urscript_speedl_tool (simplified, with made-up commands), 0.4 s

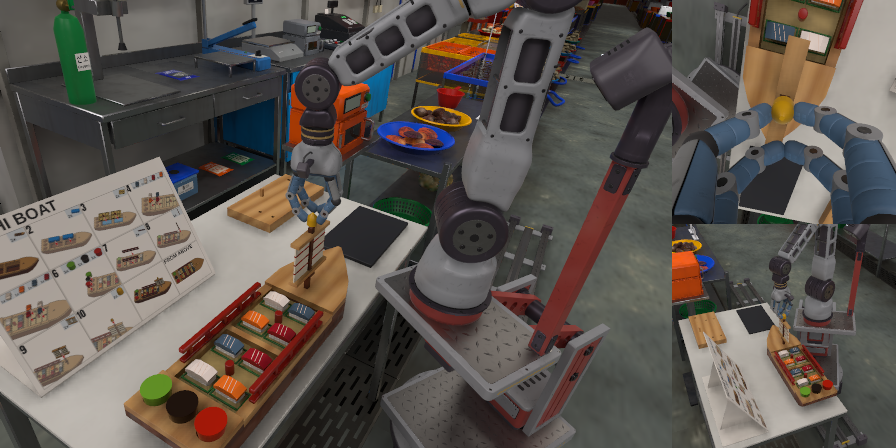R 0 440 762, 4 100 -1, -97 4 24, 14, tips 18 -16 147, 18 15 146, -18 6 143, -18 -6 143. Base. Camera 1507, 5 52 85, 100 -10 0

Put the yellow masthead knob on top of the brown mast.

speedl(in_tool([0.000, 0.000, 0.000, 0.00, 0.00, 0.00]), a=5)
rq_move(220)
set_thumb([0.000, -0.025, 0.009])
set_index([0.000, 0.033, 0.012])
set_middle([0.000, 0.014, 0.005])
set_ring([0.000, -0.014, 0.005])
set_base([0.000, 0.000, 0.000])
